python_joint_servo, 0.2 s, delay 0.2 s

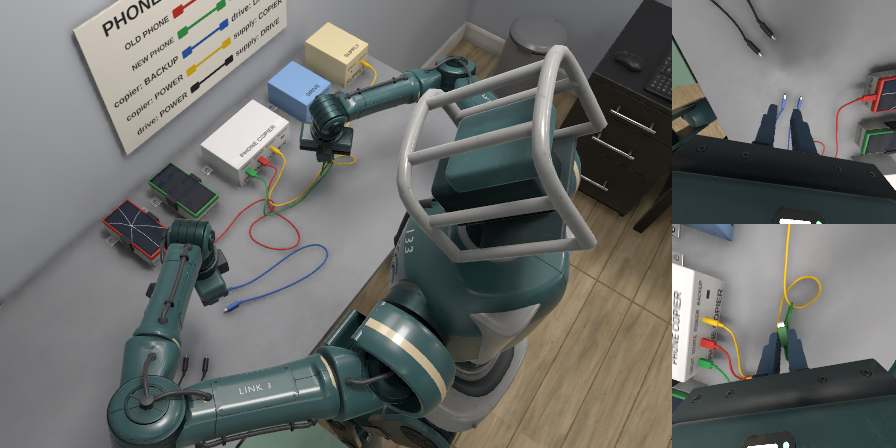R joints 69 39 -76 109 63 -103 124, 454 -182 98, 14 -20 -97, -85 -52 -2, 12. L joints 114 55 -121 117 98 -74 125, 406 242 144, 1 -1 -100, 93 -37 1, 20. Torso joints 435. Base. Camera -4 475 1122, 27 -44 -85, -80 -60 5
right.servo_j([1.211, 0.679, -1.325, 1.895, 1.093, -1.793, 2.158])
right.gripper.move(0.012)
left.servo_j([1.995, 0.965, -2.113, 2.034, 1.702, -1.290, 2.175])
left.gripper.move(0.020)
torso.move(0.435)
base.move(0.000, 0.000, 0.000)

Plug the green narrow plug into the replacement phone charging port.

right.servo_j([1.255, 0.501, -1.366, 1.773, 1.051, -1.744, 1.907])
right.gripper.move(0.000)
left.servo_j([1.991, 0.958, -2.114, 2.026, 1.711, -1.298, 2.229])
